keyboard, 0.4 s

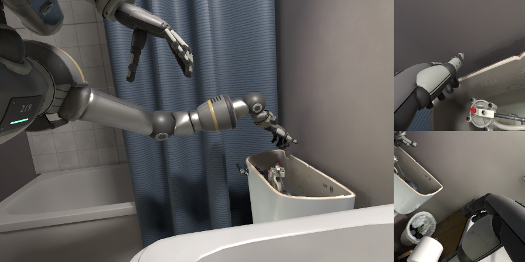R -64 -19 451, 0 100 0, 100 0 10, 81, tips 13 -10 103, 18 89 104, 3 90 105, -11 90 102, -24 88 86. L 260 266 852, -4 100 2, -86 -2 -51, 0, tips 54 -80 67, 19 -67 88, 4 -70 93, -11 -66 89, -26 -57 77. Camera 1017, -2 19 98, 100 10 0

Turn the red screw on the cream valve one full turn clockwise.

L> d1 f1 w13 q2 l1
